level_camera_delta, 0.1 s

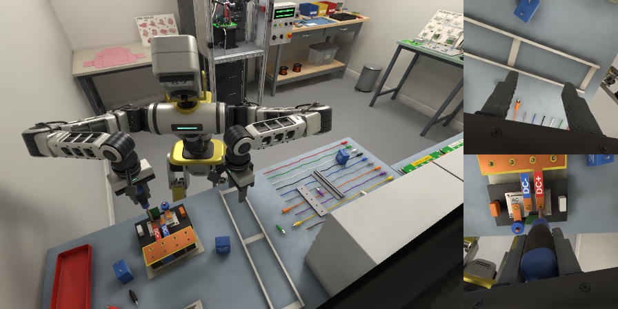R -278 573 408, 0 100 0, -80 0 -60, 29. L 17 568 427, 0 100 0, -48 0 88, 55. Base. Camera 807, 0 69 72, 100 0 0

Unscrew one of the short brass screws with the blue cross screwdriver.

R500498500500513500471 L500500500 B500500500
